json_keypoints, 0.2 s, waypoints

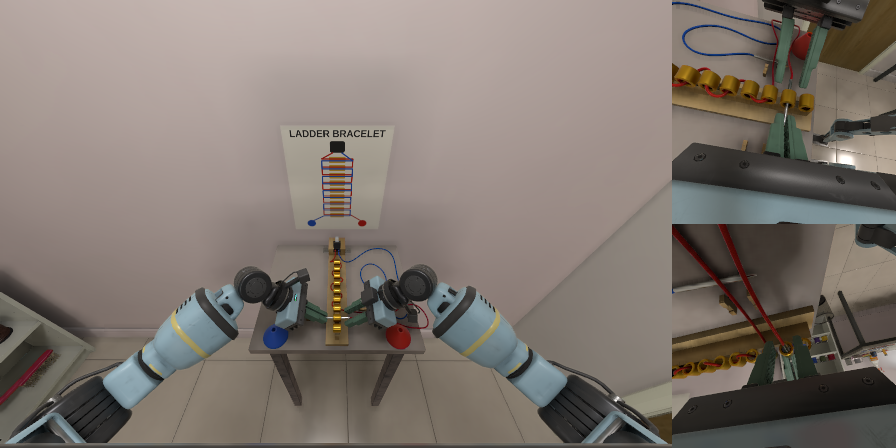R 431 -37 57, -1 70 -71, -100 0 1, 25. L 431 37 54, 0 -71 -71, -100 0 0, 3. Base. Head 0 40. Camera 137 0 621, 77 0 -64, 0 -100 0
{"right": {"points": [431.9, -120.7, 142.9, 453.5, -36.7, 57.0, 408.0, -36.8, 57.4]}, "left": {"points": [431.0, 122.2, 138.9, 419.2, 37.2, 54.2, 442.6, 37.2, 54.2]}, "base": [0.0, 0.0, 0.000], "head": [0.000, 0.699]}

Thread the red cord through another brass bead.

{"right": {"points": [432.0, -122.7, 146.9, 453.5, -38.7, 61.0, 408.0, -38.8, 61.4]}, "left": {"points": [431.0, 129.3, 138.8, 420.7, 44.2, 54.2, 441.1, 44.2, 54.2]}}
